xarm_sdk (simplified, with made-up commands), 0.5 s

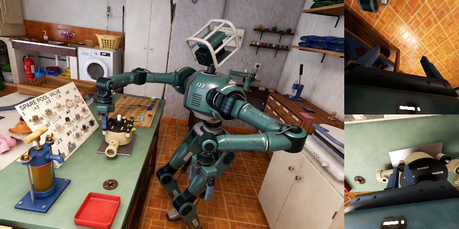R 584 -28 955, 0 0 -100, -37 -93 0, 16. L 281 403 853, 0 0 -100, 0 100 0, 110. Base. Camera 737 931 1437, -44 -81 -38, -90 43 12
right.set_servo_cartesian([584.3, -27.7, 954.5, -179.8, 0.0, -21.9])
right.set_gripper_position(126)
left.set_servo_cartesian([280.6, 402.7, 853.3, -180.0, 0.0, -180.0])
left.set_gripper_position(850)
base.move(0.0, 0.0, 0.0)

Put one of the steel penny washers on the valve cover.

right.set_servo_cartesian([584.5, -27.3, 949.0, -179.8, -0.1, -21.9])
right.set_gripper_position(104)
left.set_servo_cartesian([280.5, 402.6, 853.5, -180.0, 0.0, -180.0])
